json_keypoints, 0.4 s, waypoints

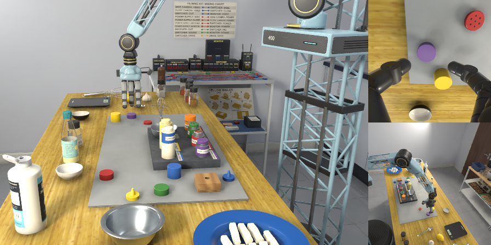R 603 -513 992, -1 2 -100, 36 93 1, 62, tips 0 -44 169, 30 124 157, 0 42 171, -30 122 160. Base. Camera 1219 1116 1455, -46 -83 -31, -88 48 2
{"arm": {"points": [604.5, -515.1, 1112.4, 588.7, -551.3, 991.9, 618.3, -474.6, 993.0], "thumb": [0.0, -43.9, 168.8], "index": [30.3, 124.5, 157.0], "middle": [0.0, 41.6, 170.8], "ring": [-30.3, 121.9, 159.5]}, "base": [0.0, 0.0, 0.000]}

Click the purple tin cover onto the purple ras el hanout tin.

{"arm": {"points": [605.2, -519.0, 1070.4, 590.3, -556.7, 950.2, 619.8, -480.0, 950.7], "thumb": [0.0, -44.0, 169.2], "index": [30.3, 124.3, 156.9], "middle": [0.0, 41.6, 170.4], "ring": [-30.3, 125.9, 155.5]}, "base": [0.5, 0.0, 0.000]}
